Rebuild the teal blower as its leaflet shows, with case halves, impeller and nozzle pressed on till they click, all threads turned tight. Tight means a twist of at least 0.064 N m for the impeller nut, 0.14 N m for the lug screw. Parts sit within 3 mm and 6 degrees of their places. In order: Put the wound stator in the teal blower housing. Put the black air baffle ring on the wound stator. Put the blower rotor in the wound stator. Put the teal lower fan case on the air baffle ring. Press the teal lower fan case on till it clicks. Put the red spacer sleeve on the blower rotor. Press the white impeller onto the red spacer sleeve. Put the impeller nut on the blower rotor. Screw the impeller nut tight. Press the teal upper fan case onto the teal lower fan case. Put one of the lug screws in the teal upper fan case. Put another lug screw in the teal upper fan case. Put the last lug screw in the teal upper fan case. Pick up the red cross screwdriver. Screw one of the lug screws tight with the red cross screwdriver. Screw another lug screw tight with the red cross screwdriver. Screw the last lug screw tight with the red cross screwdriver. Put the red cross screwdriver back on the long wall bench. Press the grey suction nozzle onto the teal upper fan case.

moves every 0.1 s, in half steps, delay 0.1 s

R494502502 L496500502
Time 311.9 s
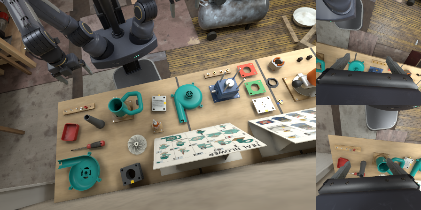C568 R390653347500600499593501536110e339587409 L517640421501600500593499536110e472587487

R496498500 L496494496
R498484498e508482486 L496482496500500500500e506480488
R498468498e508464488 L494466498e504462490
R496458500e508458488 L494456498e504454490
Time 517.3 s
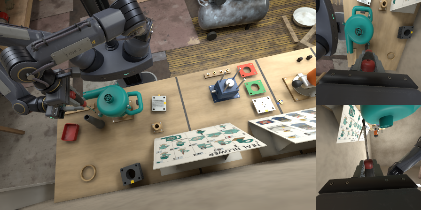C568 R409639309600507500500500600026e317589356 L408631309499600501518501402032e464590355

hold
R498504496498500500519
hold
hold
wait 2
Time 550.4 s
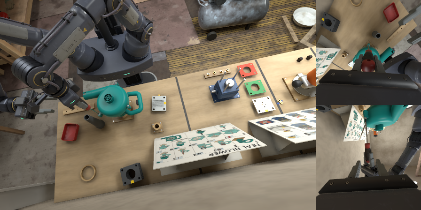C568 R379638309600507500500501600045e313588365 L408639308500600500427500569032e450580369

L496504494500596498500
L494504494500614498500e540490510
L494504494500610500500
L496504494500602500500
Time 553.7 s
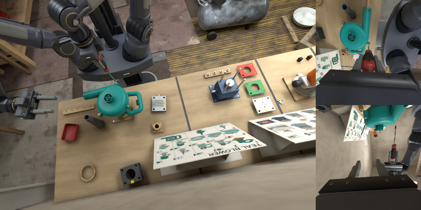C568 R379638309600507500500501600045e313588365 L427633349500600500482500598032e478570402

hold
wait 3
L494510496500506500500
L490520494500510500500
L492522494
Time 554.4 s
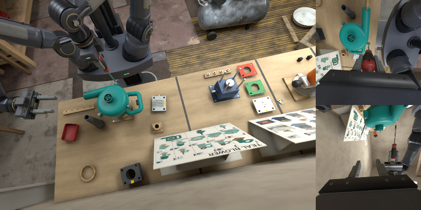C568 R379638309600507500500501600045e313588365 L426634349500600499485501599032e478570402

L496518496
L498516498
L498516498
hold
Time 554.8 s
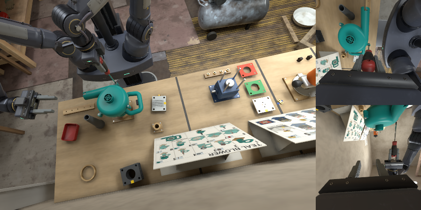C568 R379638309600507500500501600045e313588365 L426638349500600500486500599032e477570401

hold
L496506496500550500500
L494506496500600500500
L494506498500616500500
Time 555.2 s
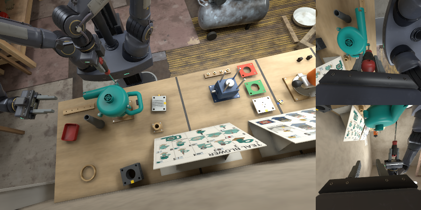C568 R379638309600507500500501600045e313588365 L426638349500600500511500599032e477570400

L496506498500620500500
L496506498500618500500
L498506498500620500500
L498506498500618500500
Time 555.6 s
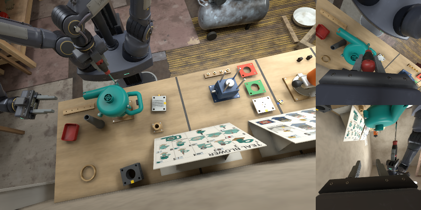C568 R379638309600507500500501600045e313588365 L425638350500600500584500555032e478571399

L498506500500618502500
L498506500500620500500
L500506498500622500500
L500506498500620500500
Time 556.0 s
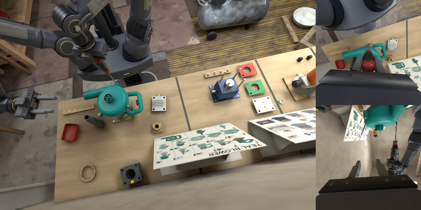C568 R379638309600507500500501600045e313588365 L426638350500600500596500470032e479571399

L500506498500620500500
L500506496500618500500
L500506496500618500500
L500506496500620500500
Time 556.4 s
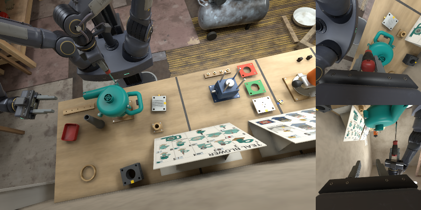C568 R379638309600507500500501600045e313588365 L426638351500600500537500407032e480571399

L500506494500622500500
L500506494500618500500
L500506494500620500500
L498506494500618500500
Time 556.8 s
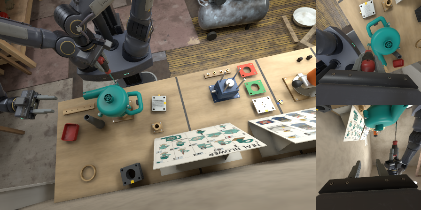C568 R379638309600507500500501600045e313588365 L427638350500600500451500413032e482572398

L498506494500620500500
L498506494500620500500
L496506494500620500500
L496506494500620500500
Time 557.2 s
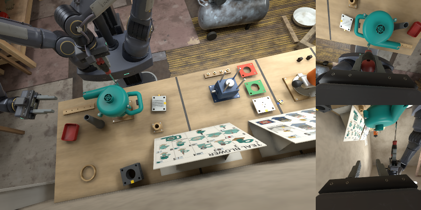C568 R379638309600507500500501600045e313588365 L427638350500600500402500482032e483572397

L496506494500616500500
L496506494500580500500
L496506494500546500500
L496506494500528500500
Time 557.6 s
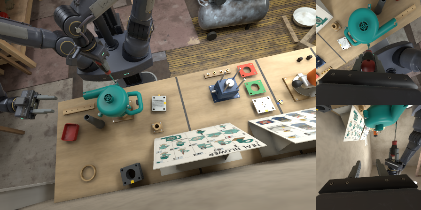C568 R379638309600507500500501600045e313588365 L427638349500600500413500550032e484573395

L498506496500526500500
L498506496500526500500
L496506496500526500500e524504524
L496506496500526500500e540516500
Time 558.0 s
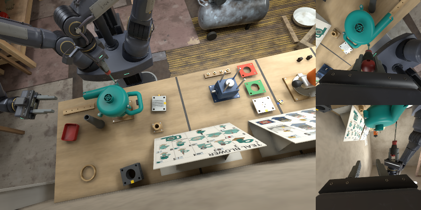C568 R379638309600507500500501600045e313588365 L426638349500600500425500566032e484573394

L498506494500526500500e548522490
L498506494500526500500e544522490
L496504494500518500500e532512506
L498504494500508500500
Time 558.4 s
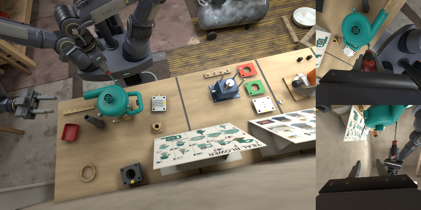C568 R379638309600507500500501600045e313588365 L426638349500600500438500578032e492580383

hold
hold
L496494496500498500500e510488542
L498486496500488500500e512492538
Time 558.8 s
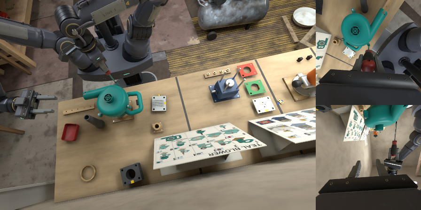C568 R379638309600507500500501600045e313588365 L426638349500600500439500579032e493581382

L498488496500448500500e506484550
L498496496500406500500e496474568
L498500498500388500500
L498500496500386500500
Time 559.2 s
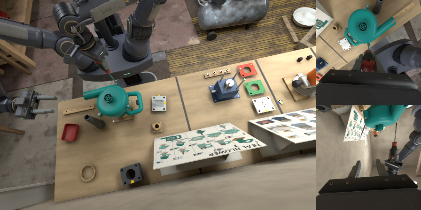C568 R379638309600507500500501600045e313588365 L427637349500600500409500542032e492580383

L500500496500384500500
L498500498500384500500
L498500498500384500500
L496500498500384500500
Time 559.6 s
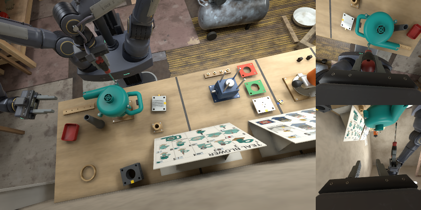C568 R379638309600507500500501600045e313588365 L427637350500600500410500457032e489577389

L496500498500384500500
L496500498500382500500
L496502498500384500500
L496502498500382500500
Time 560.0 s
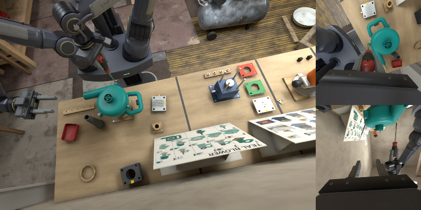C568 R379638309600507500500501600045e313588365 L427636350500600500475500403032e486575393

L494500498500382500500
L494500498500384500500
L494500496500384500500
L496502494502382500500
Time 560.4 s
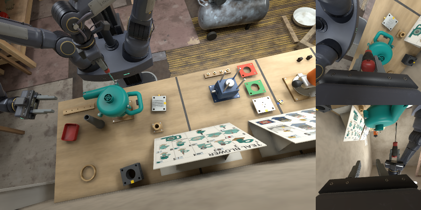C568 R379638309600507500500501600045e313588365 L426636351500600499559499419032e484574395

L496502494500384500500
L496500494500382500500
L494500496500382502500
L496500494500384502500
